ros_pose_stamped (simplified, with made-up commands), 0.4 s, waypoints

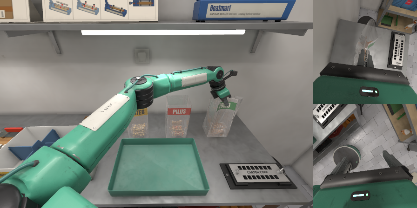R 331 -468 1126, 15 -1 -99, 1 -100 1, 110. L 823 -58 1043, 26 -50 -83, -89 -46 0, 3. Base. Head 26 34. Camera 135 36 1438, 74 36 -57, 44 -90 0
right_pose: {position: {x: 0.3309, y: -0.4680, z: 1.1260}, orientation: {x: 0.997, y: 0.005, z: 0.073, w: 0.005}}
right_gripper: {position: 0.1100}
left_pose: {position: {x: 0.8233, y: -0.0576, z: 1.0430}, orientation: {x: 0.818, y: -0.495, z: 0.251, w: 0.152}}
left_gripper: {position: 0.0028}
base: {forward: 0.0000, left: 0.0000, turn_left: 0.000}
head: {pan: 0.451, tilt: 0.601}

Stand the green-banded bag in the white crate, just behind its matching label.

right_pose: {position: {x: 0.3305, y: -0.4681, z: 1.1260}, orientation: {x: 0.997, y: 0.005, z: 0.074, w: 0.004}}
left_pose: {position: {x: 0.7831, y: -0.0718, z: 1.0983}, orientation: {x: 0.818, y: -0.494, z: 0.251, w: 0.153}}
left_gripper: {position: 0.0046}
